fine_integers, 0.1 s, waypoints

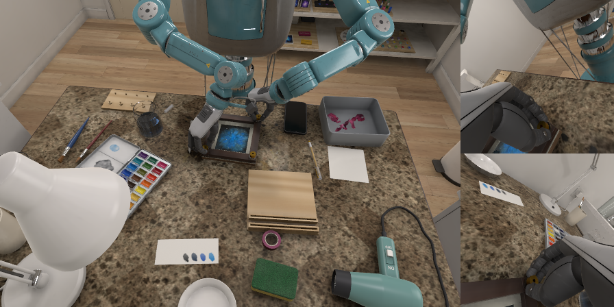R 587 -36 46, 0 0 -100, 71 -70 0, 7, tips 13 35 123, 24 56 124, 7 58 125. L 443 111 47, 0 0 -100, 42 91 0, 8, tips 16 -35 124, 24 -59 125, 7 -58 125. Base. Camera 1071 98 672, -60 -8 -80, -12 99 0
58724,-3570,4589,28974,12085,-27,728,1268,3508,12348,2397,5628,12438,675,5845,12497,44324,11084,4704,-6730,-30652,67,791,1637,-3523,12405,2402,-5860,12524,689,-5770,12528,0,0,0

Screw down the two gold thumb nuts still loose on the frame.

58763,-3560,4628,28939,12103,17,0,1270,3602,12349,2400,5622,12530,675,5741,12493,44271,11157,4766,-6643,-30673,25,0,1631,-3432,12410,2396,-5759,12523,658,-5681,12543,14,-16,-2
